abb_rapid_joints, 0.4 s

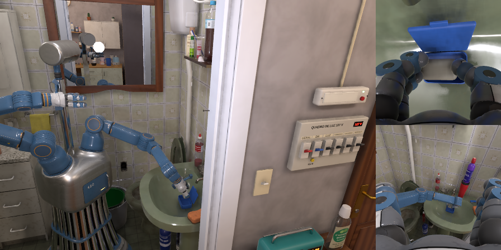R joints -49 -49 -19 133 29 35 31, 243 -96 1370, 47 88 -7, 88 -46 4, 115, tips 0 -72 116, 15 70 117, -15 70 117. L joints 32 98 75 63 40 -89 -9, 650 251 783, 25 48 -84, 72 -68 -17, 35, tips 0 29 116, 15 -22 117, -16 -34 118. Torso joints 174. Camera 1213 -850 1701, -43 83 -37, 88 47 4
T_ROB_R: MoveAbsJ [-48.6,-48.8,-18.5,133.3,28.6,35.2,31.3], vmax, fine, tool0;
T_ROB_R: g_MoveTo 114.6;
T_ROB_R: Set_thumb [0.0,-71.6,115.8];
T_ROB_R: Set_index [15.3,70.4,117.4];
T_ROB_R: Set_middle [-15.3,70.4,117.4];
T_ROB_L: MoveAbsJ [32.3,97.6,75.0,63.2,40.2,-89.4,-9.2], vmax, fine, tool0;
T_ROB_L: g_MoveTo 34.7;
T_ROB_L: Set_thumb [0.0,29.1,115.5];
T_ROB_L: Set_index [15.2,-22.1,116.6];
T_ROB_L: Set_middle [-15.6,-34.3,118.2];
Set_torso [173.6];

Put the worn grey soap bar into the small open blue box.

T_ROB_R: MoveAbsJ [-48.6,-48.9,-18.5,133.3,28.6,35.2,31.3], vmax, fine, tool0;
T_ROB_L: MoveAbsJ [32.2,99.6,73.2,61.1,39.2,-86.3,-9.1], vmax, fine, tool0;
T_ROB_L: g_MoveTo 19.3;
T_ROB_L: Set_thumb [0.0,26.7,114.6];
T_ROB_L: Set_index [15.2,-22.7,116.8];
T_ROB_L: Set_middle [-14.9,-29.6,117.0];
